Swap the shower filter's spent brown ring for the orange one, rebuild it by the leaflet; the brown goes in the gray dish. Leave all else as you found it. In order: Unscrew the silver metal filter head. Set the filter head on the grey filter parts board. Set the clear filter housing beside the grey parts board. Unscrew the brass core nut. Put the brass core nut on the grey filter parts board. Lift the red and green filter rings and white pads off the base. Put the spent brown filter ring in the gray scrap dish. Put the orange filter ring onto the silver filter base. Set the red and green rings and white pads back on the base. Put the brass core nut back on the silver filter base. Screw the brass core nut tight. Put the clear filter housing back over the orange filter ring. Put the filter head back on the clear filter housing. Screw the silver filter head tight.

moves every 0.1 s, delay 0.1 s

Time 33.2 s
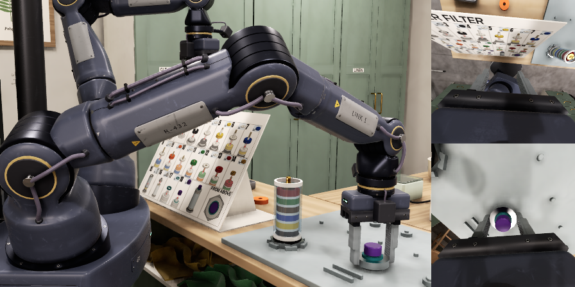C508 R574586462500600500599500517057e517498417 L491513548500600500558500419062e413458559

hold
hold
hold
hold
hold
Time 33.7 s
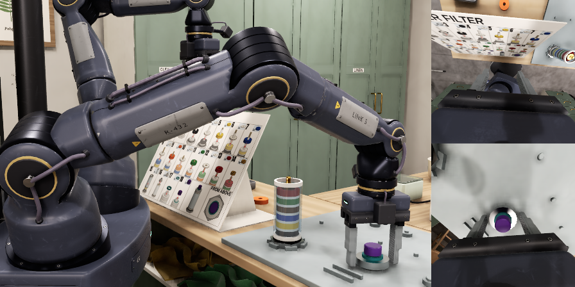C508 R574586462500600500599500517072e517498417 L491513548500600500558500419062e414458559

hold
R499482499
R499464500500503500500
R497452502500510500504e490479498
R493449504500517500500e489477500
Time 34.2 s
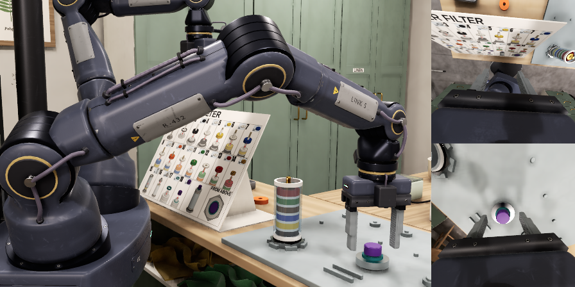C508 R574574463500600500599500510072e514492416 L491513548500600500558500419062e413458559

R486450510500520500500
R477454517500520500500
R468464524500520500497
R462473528500521500500
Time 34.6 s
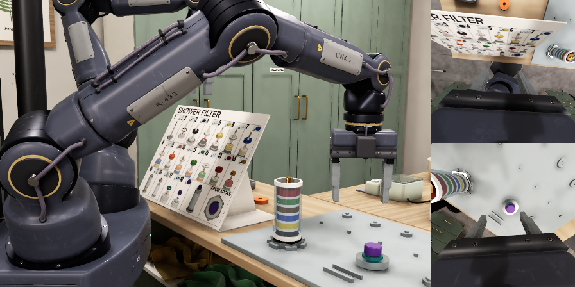C508 R565555469501600500598499481076e507480418 L491513548500600500558500419062e413457559

R458479532500521501500
R458483532500520501500
R457488532500521500500
R458496531500521500500
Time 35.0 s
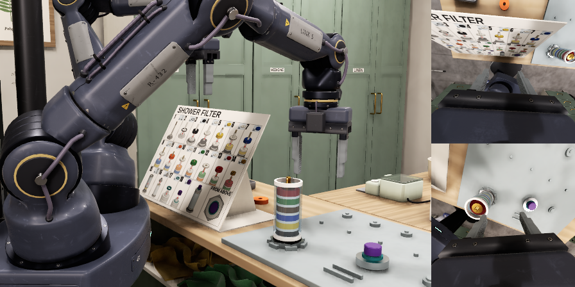C508 R547548483501600500587499451073e499470424 L491513548500600500558500419062e414457559

R469514523501517501500
R483530512501512501500
R493531504
R497521500500502500500
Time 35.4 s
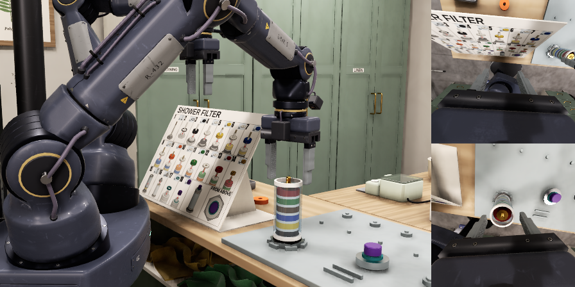C508 R539557490500600500577500436073e498470429 L491513548500600500558500419062e414457559

R499510499
hold
R499499499
hold
hold
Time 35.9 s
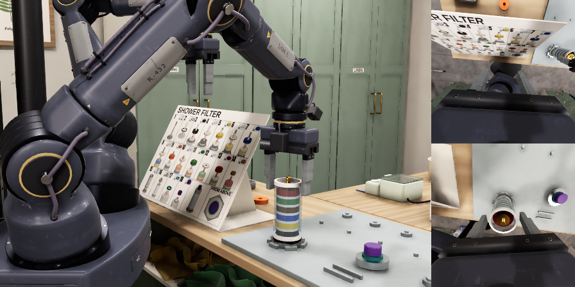C508 R539560490500600500577500436073e499471429 L491513548500600500558500419062e414457559

hold
R499499500500500500494
R500500500e503503498
hold
R499500499500500500504
hold
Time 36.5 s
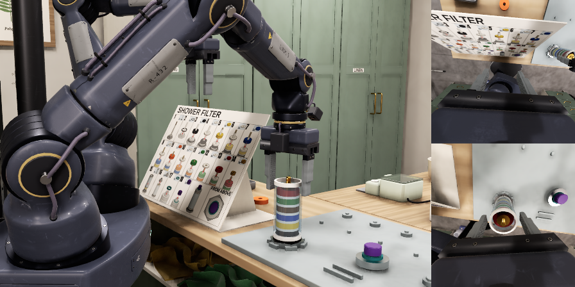C508 R539560490500600500577500436066e500471429 L491513548500600500558500419062e414457559

hold
R499499499500500500460
R499499499500500500460
R499499499500500500460
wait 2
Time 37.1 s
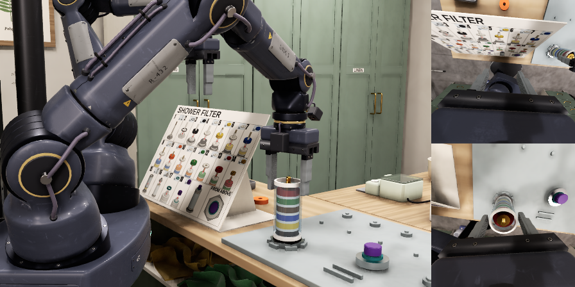C508 R539560490500600500577500436061e500471429 L491513548500600500558500419062e414457559

R499500499500500499460
R499500499500500499490
R499500499500500500490
R500500499500500500490
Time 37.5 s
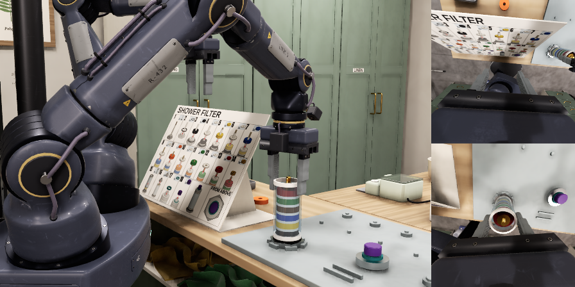C508 R539560490500600500577500436055e500471429 L491513548500600500558500419062e414457559

hold
hold
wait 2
R499494499
R499486499
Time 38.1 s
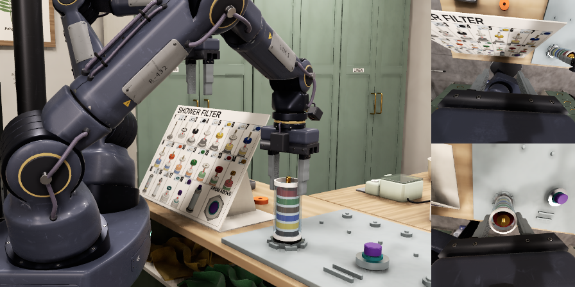C508 R539559490500600500577500436055e500471429 L491513548500600500558500419062e414457559

R499475499
R499467499
R498461499
R498459499
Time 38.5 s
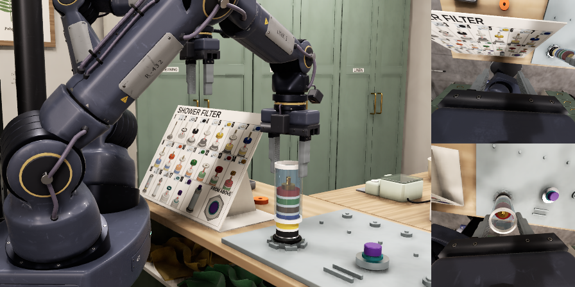C508 R539547490500600500577500436055e496467427 L491513548500600500558500419062e414457559

R499457499
R499458499
R499463499
R499471499
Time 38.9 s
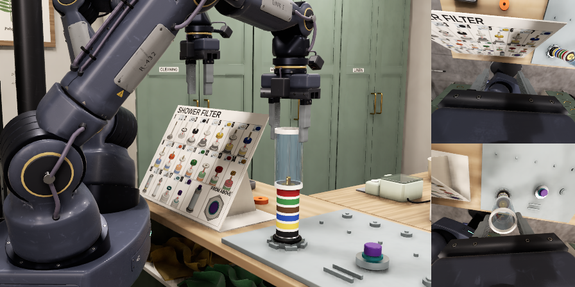C508 R539530490500600500576500436055e492464427 L491513548500600500558500419062e414457559

R499483500
hold
hold
R499500498
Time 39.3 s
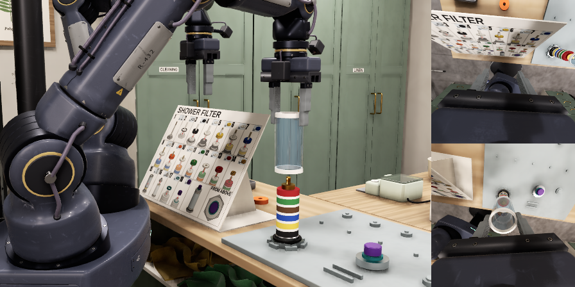C508 R539525490500600500577500436055e491464428 L491513548500600500558500419062e414457559

hold
hold
R501499484501509500500
R504499468501520500500
R505499455500527500500
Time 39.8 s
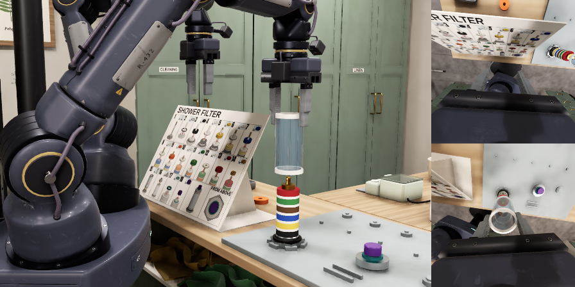C508 R539526486500600500570500429055e489462423 L491513548500600500558500419062e414457559

R506502450500531500500
R506514454500533500500
R504527462500533501500
R502540476500534501500e502503491
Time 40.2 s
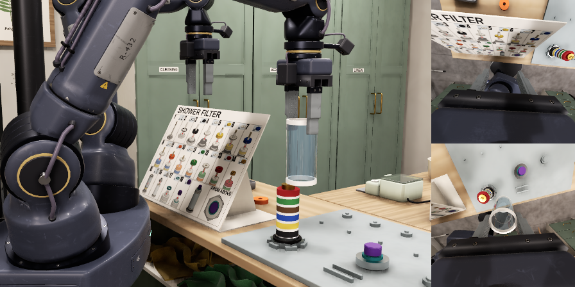C508 R542530467500600500531500405055e484459414 L491513548500600500558500419062e414457559

R501547489500533500500
R499551496499533500500
R499549499500531500500
R499540500500523500500
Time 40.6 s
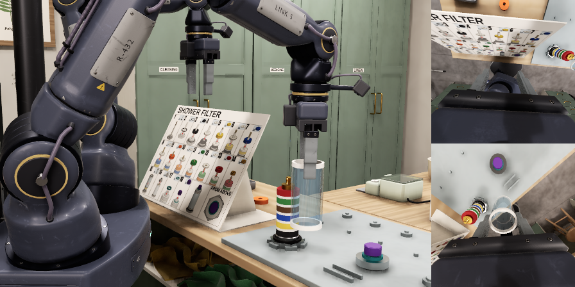C508 R543551462500600500483500402055e489462416 L491513548500600500558500419062e414457559

R499529500500513499500
R498521500
R498514499
R499507499
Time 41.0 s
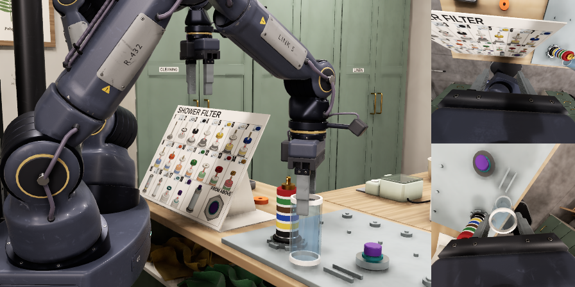C508 R543563462500600500466500406055e492464419 L491513548500600500558500419062e414457559

hold
hold
R499500500500500500515
hold
hold
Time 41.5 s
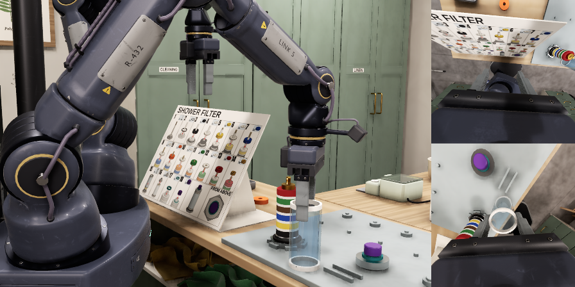C508 R543564462500600500466500406055e492464419 L491513548500600500558500419062e414457559

hold
hold
R499499499
hold
hold
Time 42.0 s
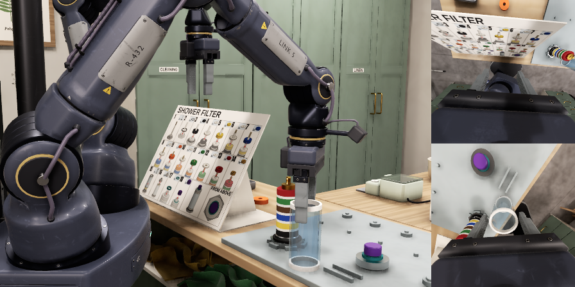C508 R543564462500600500466500406070e492464419 L491513548500600500558500419062e414457559

R499486500500508500500
R499472500500518500474
R499463503500532500500
R498464507500544501500
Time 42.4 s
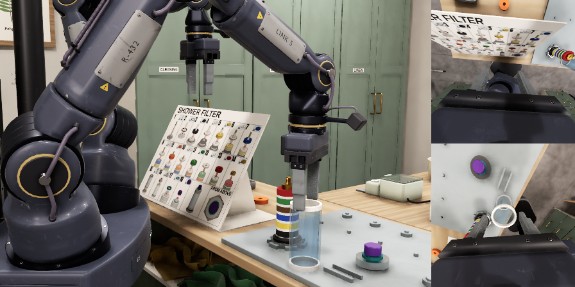C508 R543555463500600500443500418070e487461420 L491513548500600500558500419062e414457559

R496472518500549500500
R495482529500550500500
R494491536500550500500e498500527
R494497537500550500500
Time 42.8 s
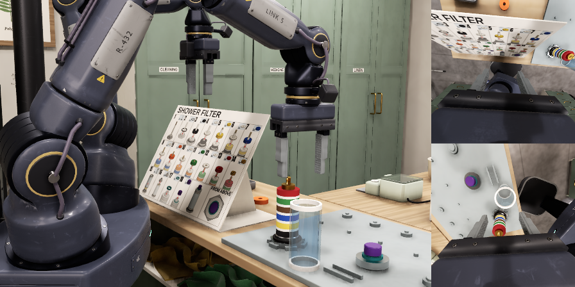C508 R541546474500600500403500477070e484459429 L491513548500600500558500419062e414457559

R493501537500551500500
R493506535501549500500
R495516526501547500500
R497525514500543500500e496507531
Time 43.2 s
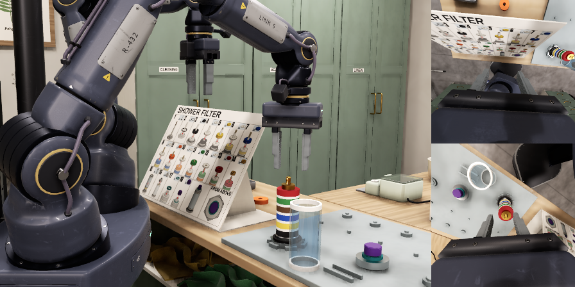C508 R539549489500600500412500548044e483460443 L491513548500600500558500419062e414457559

R499524505500529500500e494506528
R499517501500515500500e494504520
R499508498e497502510
R499502498501502499500
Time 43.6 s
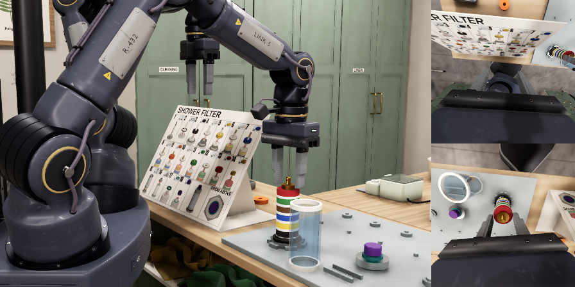C508 R539557490499600500430500571044e481463452 L491513548500600500558500419062e414457559

hold
hold
R499499500500499500500
hold
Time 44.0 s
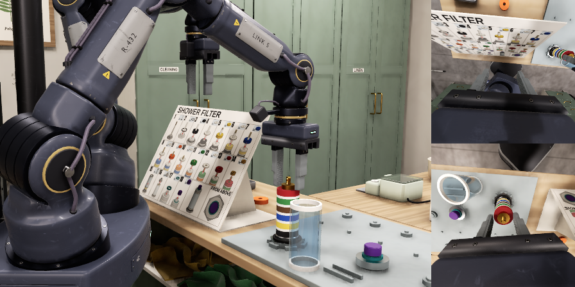C508 R539557490500600501430500571044e481462452 L491513548500600500558500419062e414457559

R498499499500500500494
R498499499
Re498501505
R499500500500500500460
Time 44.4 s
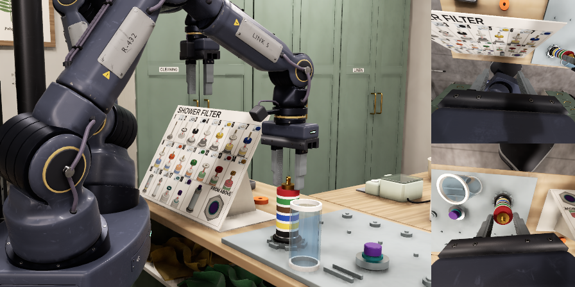C508 R539557490500600500430500571038e480462452 L491513548500600500558500419062e414458559

R499500500500500500462
hold
hold
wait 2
R499500499500476500500e500500502
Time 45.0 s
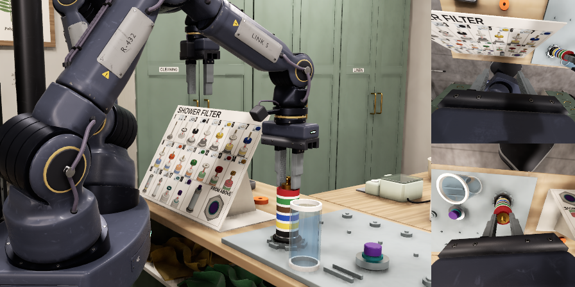C508 R539557490500600500430500571027e480462453 L491513548500600500558500419062e414458559

R499500499500451500500
R499500499500440499500
R499500499500441499500
R499500499500441500500
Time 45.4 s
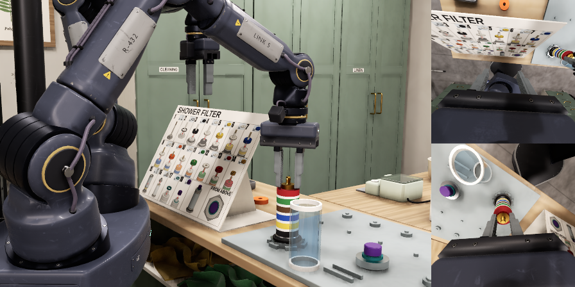C508 R539557490500600500401500513027e483462449 L491513548500600500558500419062e414457559

R499500499500440500500
R499500499501441500500
R499500499501442500500
R499500499501440500500
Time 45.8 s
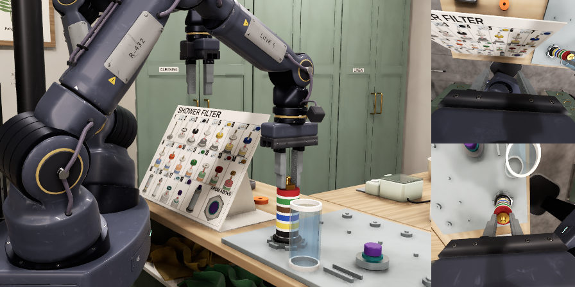C508 R539557490500600500427500432027e487463442 L491513548500600500558500419062e414457559

R499500500500440499500
R499500500500441499500
R499500500501440500500
R499500499501440500500
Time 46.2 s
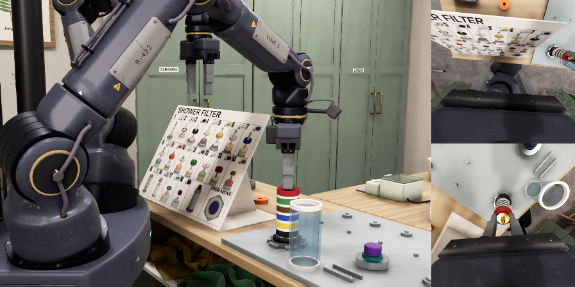C508 R539557490500600499505499400027e492465437 L491513548500600500558500419062e414457559

R499500500501441500500
R499500500501440500500
R499500500501440500500
R498500500501441500500e512511486
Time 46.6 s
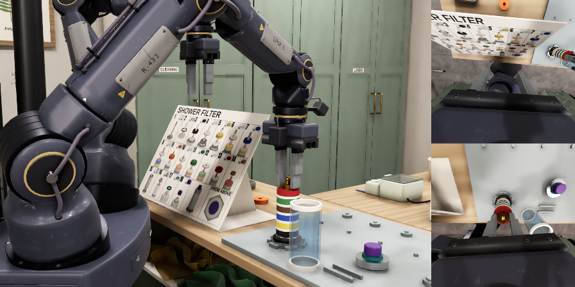C508 R539557490500600500580500440027e496468432 L491513548500600500558500419062e414457559

R498500500501441500500
R498500500501440500500
R498500500500441500500
R498500499500441500500
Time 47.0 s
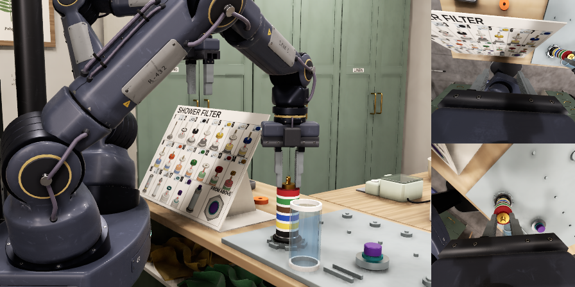C508 R539557490500600500597500523027e501473426 L491513548500600500558500419062e414458559

R499500500500440500500
R499500500500441500500
R499500499501441500500
R498500499501441501500e512514489
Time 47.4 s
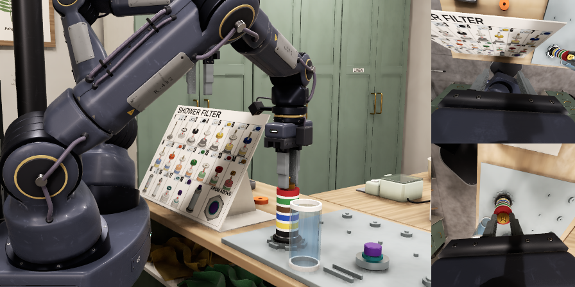C508 R539557490500600499545500589026e505477423 L491513548500600500558500419062e414458559

R498500500500440500500
R499500500500442500500
R498500499501441500500e512519490
R499500499501441500500
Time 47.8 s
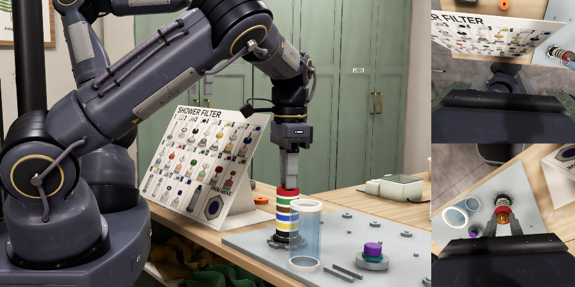C508 R539557490500600499460501592026e509483419 L491513548500600500558500419062e413457559

R499500499501445500515
R498500500500465500512
hold
hold
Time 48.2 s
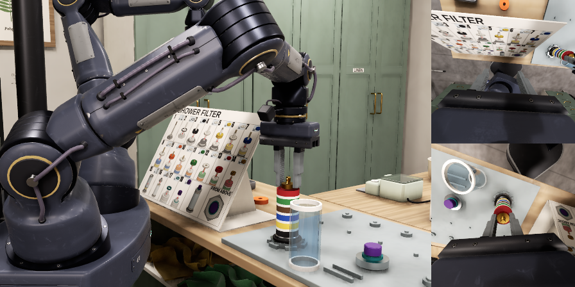C508 R539557490501600500413501550026e511487418 L491513548500600500558500419062e413458559

R499500499501500501500
hold
R499499499500504500500
R499499499500525500500
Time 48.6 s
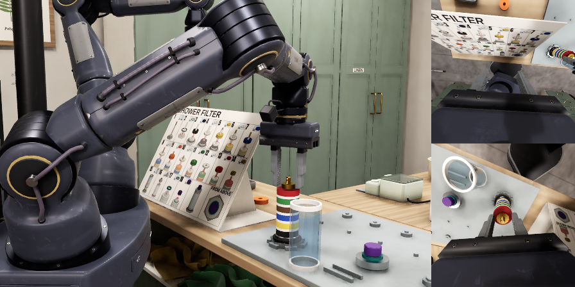C508 R539557490500600500413500550038e511487417 L491513548500600500558500419062e414458559

R499499499500547500500e495491504
R499499499500558500500
R499499500500559500500
R499499499500559500500
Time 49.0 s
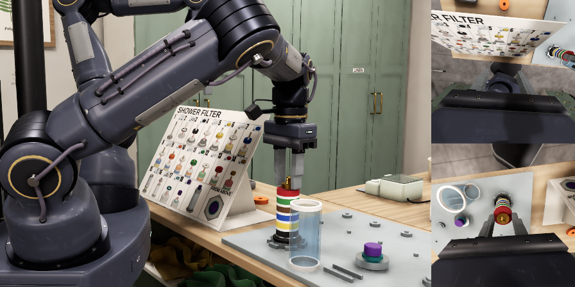C508 R539557490500600500464500593038e508482420 L491513548500600500558500419062e414457559

R499499499500560500500e493489506
R499499499500559500500
R499499499500561500500
R499500499500559500500
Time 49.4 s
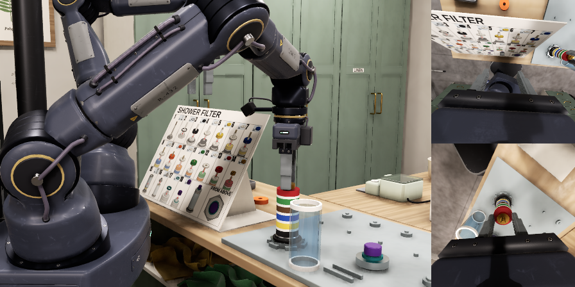C508 R539557490500600500549500587038e505477422 L491513548500600500558500419062e414457559

R499499500500560500500
R499499499500559501500
R499499499500561501500
R499499499500560500500e492492509
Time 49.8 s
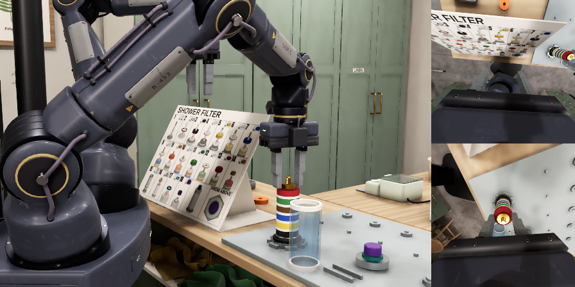C508 R539557490500600500599500517038e500472427 L491513548500600500558500419062e414457559

R499499499499559500500
R499499499500559500500
R499499500500560500500
R499499499500559500500
